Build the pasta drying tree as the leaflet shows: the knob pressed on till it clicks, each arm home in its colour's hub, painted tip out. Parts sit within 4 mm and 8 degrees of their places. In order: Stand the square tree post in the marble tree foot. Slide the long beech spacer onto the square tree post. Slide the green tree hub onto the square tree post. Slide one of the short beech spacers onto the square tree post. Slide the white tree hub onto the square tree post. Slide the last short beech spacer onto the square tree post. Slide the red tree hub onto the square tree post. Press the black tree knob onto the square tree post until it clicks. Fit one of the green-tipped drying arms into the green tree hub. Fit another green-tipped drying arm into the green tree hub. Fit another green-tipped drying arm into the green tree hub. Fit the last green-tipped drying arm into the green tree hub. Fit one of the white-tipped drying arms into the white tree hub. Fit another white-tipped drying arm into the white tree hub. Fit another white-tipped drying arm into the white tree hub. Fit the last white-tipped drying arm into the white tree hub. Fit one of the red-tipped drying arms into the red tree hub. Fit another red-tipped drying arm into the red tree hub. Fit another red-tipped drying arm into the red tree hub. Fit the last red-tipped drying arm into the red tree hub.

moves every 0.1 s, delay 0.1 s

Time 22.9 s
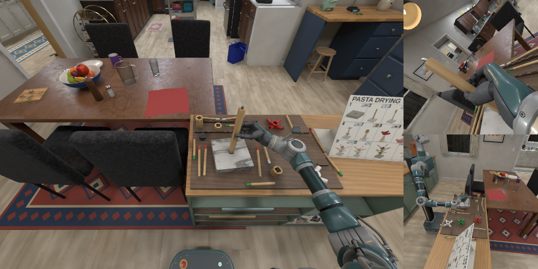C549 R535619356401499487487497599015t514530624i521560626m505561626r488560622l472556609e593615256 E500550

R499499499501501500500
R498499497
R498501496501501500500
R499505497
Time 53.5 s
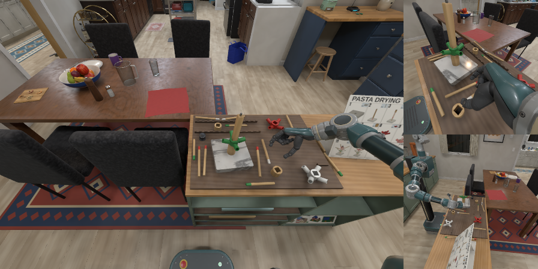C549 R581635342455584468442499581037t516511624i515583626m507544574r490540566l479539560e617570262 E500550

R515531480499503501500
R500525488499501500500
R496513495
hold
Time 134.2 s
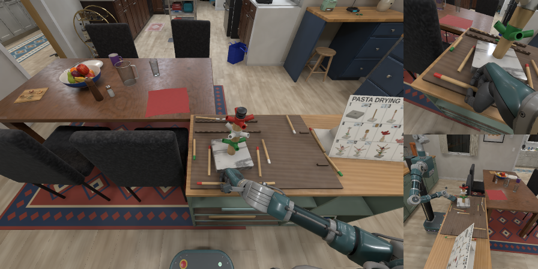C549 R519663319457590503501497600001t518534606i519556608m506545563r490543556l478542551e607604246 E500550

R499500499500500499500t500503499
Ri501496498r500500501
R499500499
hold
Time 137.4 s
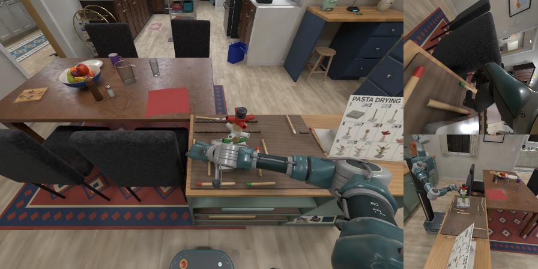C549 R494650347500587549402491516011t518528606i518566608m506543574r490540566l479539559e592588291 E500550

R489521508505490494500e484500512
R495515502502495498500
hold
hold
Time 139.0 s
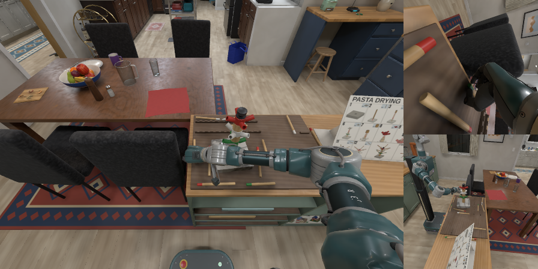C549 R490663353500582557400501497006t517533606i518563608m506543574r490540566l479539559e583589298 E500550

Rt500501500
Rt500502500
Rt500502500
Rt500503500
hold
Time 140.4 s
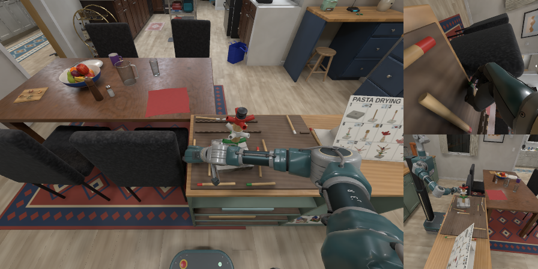C549 R490663353500582557400501497001t518537605i518563608m506543571r490540563l479539557e583589298 E500550

Rt500502499m500500497r500500497l501501498
Rt500503499i501494497m500500497l500500498
Rt500503498m500500497r500500497l500500498
Rt500502499m500500498r500500499
Rt500497501i500498498m500500502r500500502l500500502
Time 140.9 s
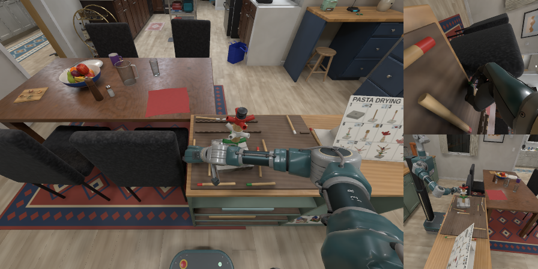C549 R490663353500582557400501497000t518538604i518562608m507544567r490540560l479540554e583589298 E500550

Rt500492503i500502499m500500506r500500504l500500503
Rt499490502i499504500m500500506r500499504l500499503
Ri499505501m500500502r500500502l500500502
Ri500502501m500500502r500500502l500500502
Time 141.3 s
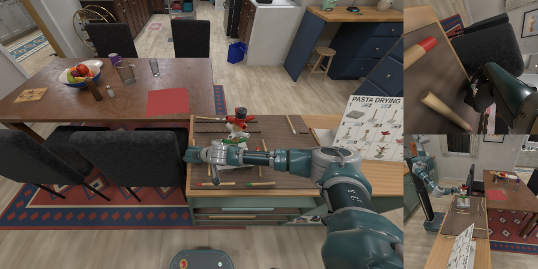C549 R490663353500582557400501497007t518532606i518564607m507543571r490540563l479540556e583589298 E500550

R499493499m500500502l500500502
R499480499r500500502
R499477500l500500501
R499486499r500501501l501500501
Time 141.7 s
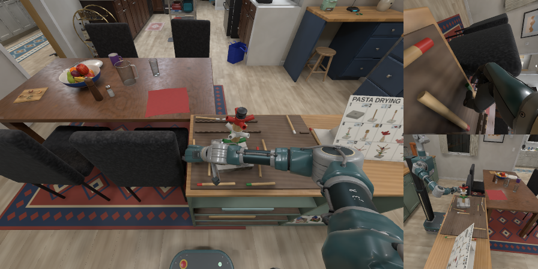C549 R490660353500582557400501497011t517528606i518566608m507543574r490540565l478539558e584587298 E500550

hold
R499499499
hold
R501498499500501500500
R509491499497509503500
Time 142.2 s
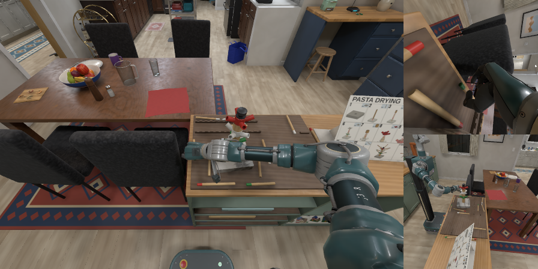C549 R490656353500582557400501497012t517528606i518566608m507543574r491540566l479539559e585585299 E500550

R517483499494518505500
R522478499492525507500
R521478499491528508500
R520479500490530509500
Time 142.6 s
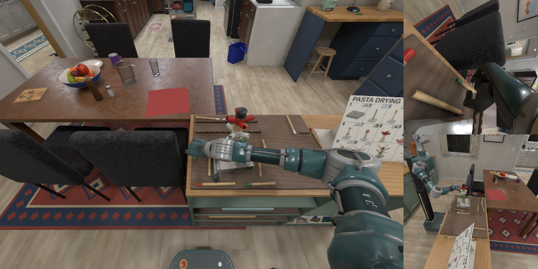C549 R496651353506586550402496518012t517528606i518566608m507543574r491540566l479539559e590587293 E500550

R518480501490531509500
R516480503490531509500e504505493
R512482504490531509500e499505498
R499491507490531509500e486511505
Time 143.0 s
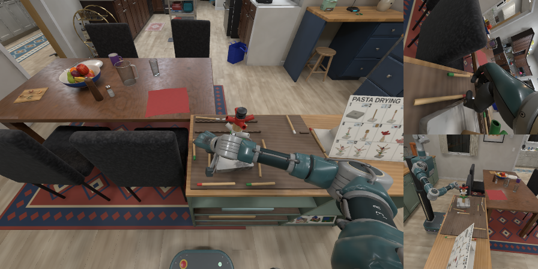C549 R504643353512593534419489558012t517528606i518566608m507543574r491540566l479539559e593591288 E500550

R485502508490531509500e471520511
R476510510490531509500e462524514
R474514509490531509500e459525512
R474517508491531508500e457523510
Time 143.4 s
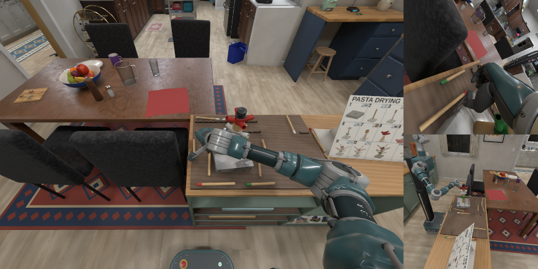C549 R500642355510598515453491588012t517528606i518566608m507543574r491540566l479539559e584597292 E500550

R475521507491528508500
R480525505494521506500
R488527502496512503500
R495518500499505501500
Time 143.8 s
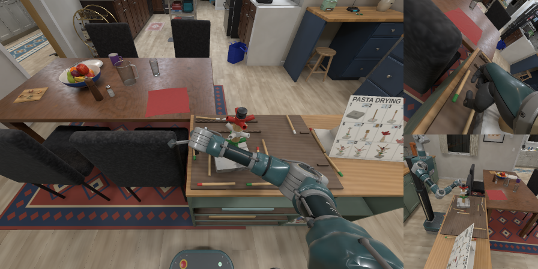C549 R491651358501600501490499599012t517528606i518566608m507543574r491540566l479539559e569606294 E500550

hold
R499500500
hold
hold
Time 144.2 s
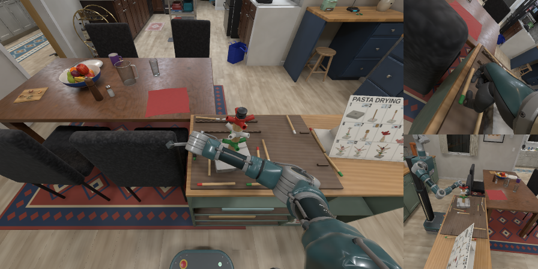C549 R490655358500600500494500600012t517528606i518566608m507543574r491540566l479539559e566608293 E500550

R499506499501500500500
R499512499
R499515498
R500512499
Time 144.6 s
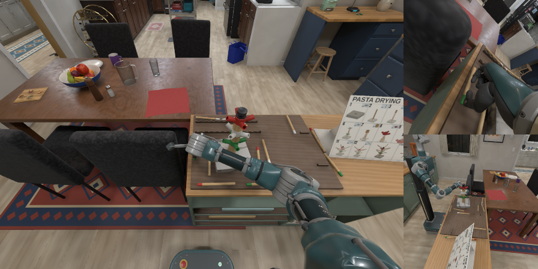C549 R490658359500600501494499600012t517528606i518566608m507543574r491540566l479539559e566609293 E500550

R506507499
R512502499
R516501499
R515500498
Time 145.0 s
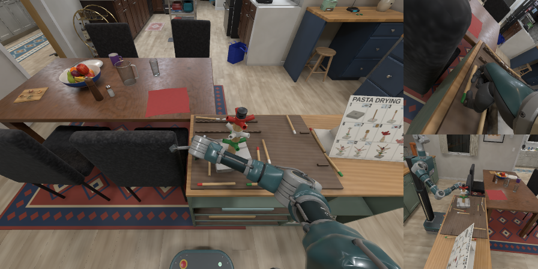C549 R493661359500600501494499600011t517528606i518565607m507543574r491540566l479539559e567610291 E500550

R510495499e511494500
R503487499i499500500
R497481500
R495481499
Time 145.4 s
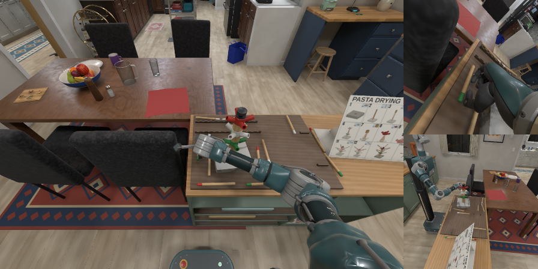C549 R496658358500600501494499600012t517528606i517566608m507543574r491540566l479539559e571608291 E500550

R495487499
hold
hold
hold
B496500500
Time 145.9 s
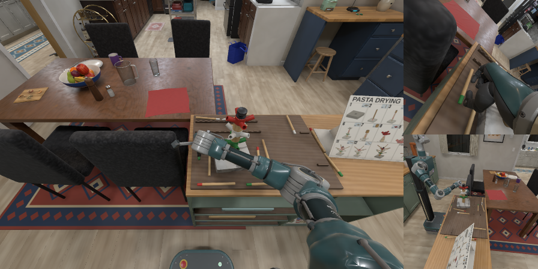C549 R495654358500600501494499600012t517528606i517566608m507543574r491540566l479539559e571607292 E500550

B483499500
B467498500
B454497500
R500497495 B452497499
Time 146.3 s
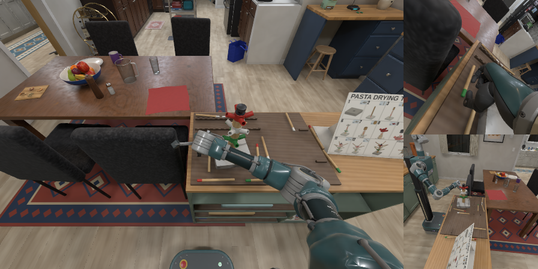C549 R495654357500600500494500600012t517528606i517566608m507543574r491540566l479539559e571607292 E500550

B459498499
B477499500
hold
hold
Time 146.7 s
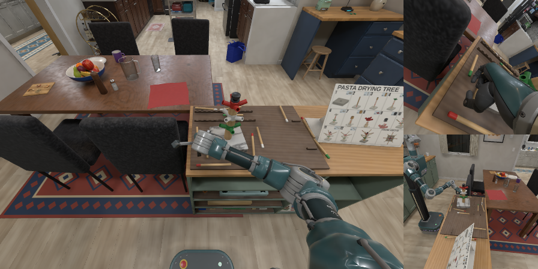C549 R495653360500600501494499600012t517528606i517566608m507543574r491540566l479539559e570607295 E500550

hold
hold
hold
hold
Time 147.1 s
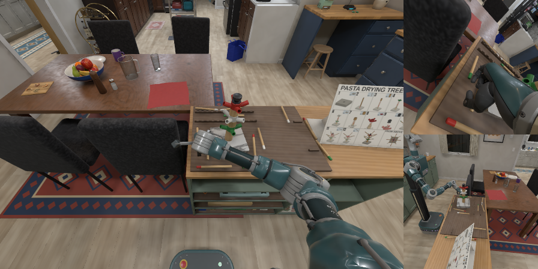C549 R495654358500600501494500600012t517528606i517566608m507543574r491540566l479539559e571607292 E500550

hold
hold
hold
hold
R500498506502514502500
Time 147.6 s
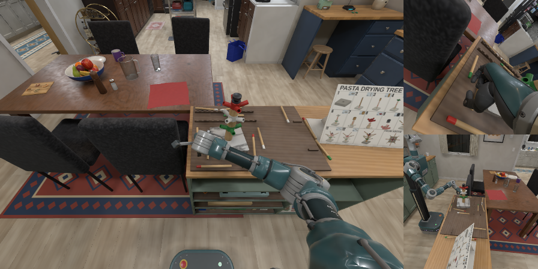C549 R495654358500600501494499600012t517528606i517566608m507543574r491540566l479539559e571607292 E500550

R501497513505527505500
R500497515506535507500
R500497513506535506500e472511500
R499497511506535506500e469509502
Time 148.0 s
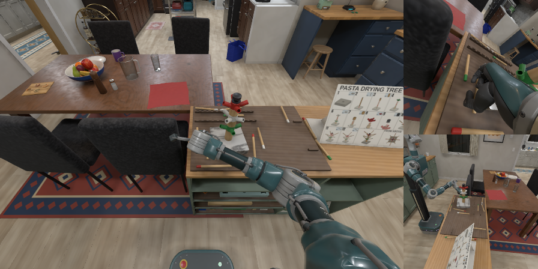C549 R495653363495600506524495597012t517528606i517566608m507543574r491540566l479539559e564611292 E500550

R499498510506535506500e467508502
R499498509506536506500e464506502
R498497509506536506500e462503503
R497497510506535506500e460500505
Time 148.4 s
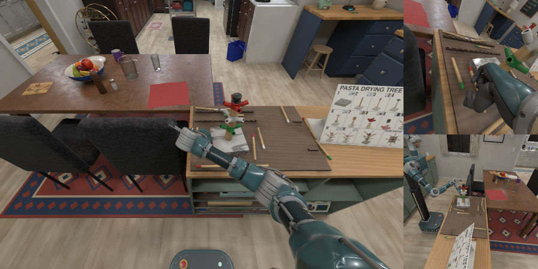C549 R495652368492598518567492574012t517528606i517566608m507543574r491540566l479539559e552614292 E500550

R496498511506535506500e459497505
R496500512506535506500e461489510
R496503512505533506500e466481516
R497510510504526505500e474480515
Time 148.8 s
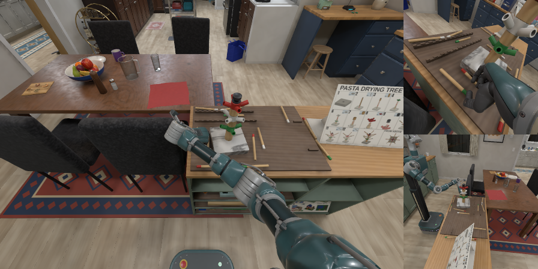C549 R495651373495596529594495533012t517528606i517566608m507543574r491540566l479539559e536613295 E500550

R497516507503518503500e480484510
R499514503502509502500e488491505
hold
R500500499
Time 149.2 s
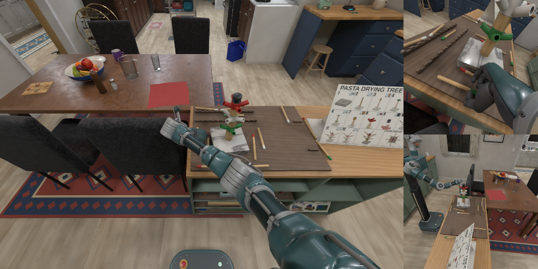C549 R494656377499594534600499505012t517528606i517566608m507543574r491540566l479539559e528607299 E500550

hold
hold
R500508498e499499502
R500515498500499499500e499497502
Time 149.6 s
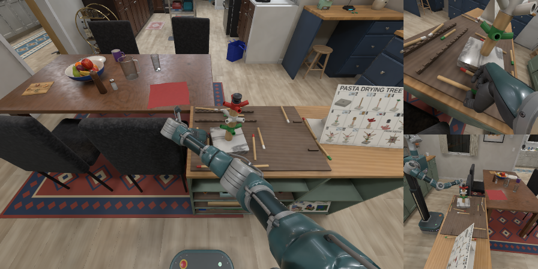C549 R494656377498594535600500505012t517528606i517566608m507543574r491540566l479539559e528607299 E500550

R500517498e498497503
R500512499e498497502
R500507498e499499501
hold
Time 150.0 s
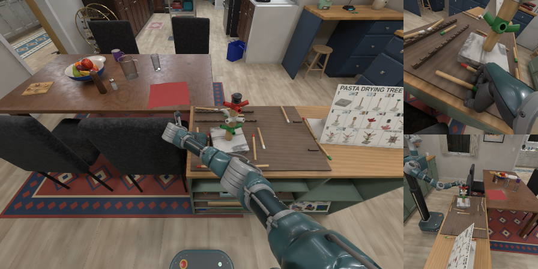C549 R494663376499594535600499506012t517528606i517566608m507543574r491540566l479539559e528606300 E500550

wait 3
Rt500502500i500498500
Rt500505500i501495500
hold
Ri501495500
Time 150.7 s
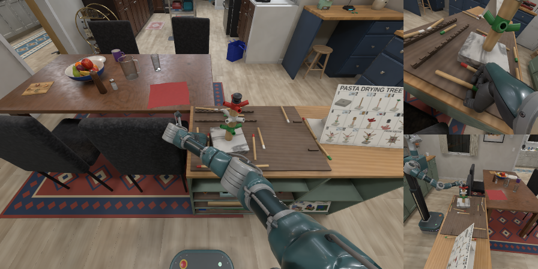C549 R494663376499594535600499506009t518529606i518564608m507543574r491540566l479539559e528606300 E500550

Ri500495500
Rt500502500i500495500
Rt500502500i500495500
Rt500501500i500499500
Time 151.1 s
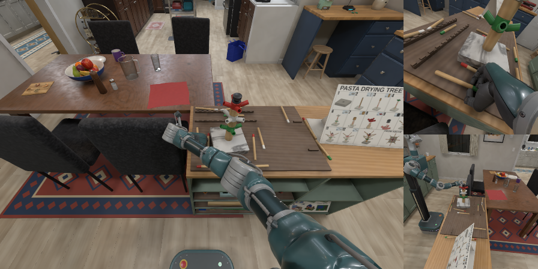C549 R494663376499594535600499506003t518533606i518558608m507543574r491540566l479539559e528606300 E500550

Rt500501499i500498498
Rt500505497i501495496m500500497r500500497l500500498
Rt501507497i502493496
Rt501505498i501495498m500500497l500500497
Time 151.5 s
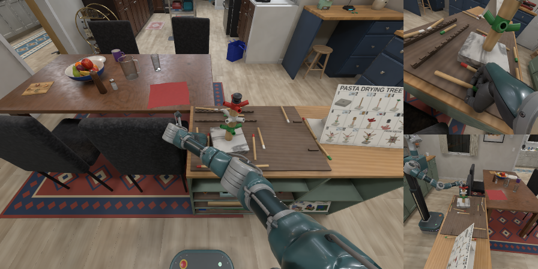C549 R494663376499594535600499506001t518534606i519556607m507543572r491540565l479539558e528606300 E500550

Rt500503499i500496499m500500497r499500497
Rt500502499i500497499m500500497l501500498
Ri500497499m500500497r500500497l500501498
Rm500500497r500500497l500501498
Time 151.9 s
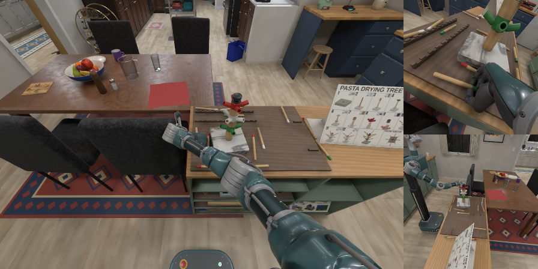C549 R494663376499594535600499506001t518534606i519556608m507543569r490540561l479540556e528606300 E500550

Rm500500497r500501498l500501498
hold
hold
Rm500501499r500501499l500500499
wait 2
R500493500e502495505
